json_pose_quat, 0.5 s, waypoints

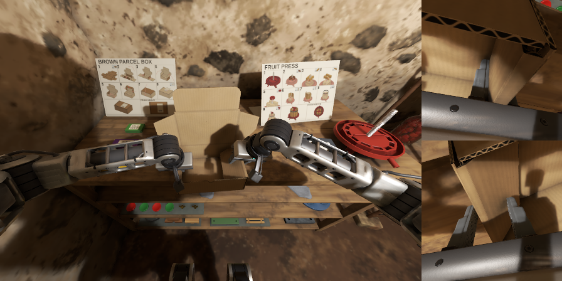R 429 -99 867, 32 25 -91, -7 97 24, 43. L 426 117 822, 34 3 -94, -8 100 1, 9. Base. Head 0 45. Camera 119 0 1282, 71 0 -71, 0 -100 0
{"right": {"position": [0.429, -0.099, 0.867], "rotation": [0.168, -0.016, 0.977, 0.127], "gripper": 0.043}, "left": {"position": [0.426, 0.117, 0.822], "rotation": [0.175, -0.039, 0.984, 0.010], "gripper": 0.009}, "base": [0.000, 0.000, 0.000], "head": [-0.001, 0.786]}

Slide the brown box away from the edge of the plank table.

{"right": {"position": [0.445, -0.108, 0.828], "rotation": [0.174, -0.038, 0.984, 0.007], "gripper": 0.037}, "left": {"position": [0.425, 0.117, 0.809], "rotation": [0.171, -0.039, 0.984, 0.009], "gripper": 0.004}}
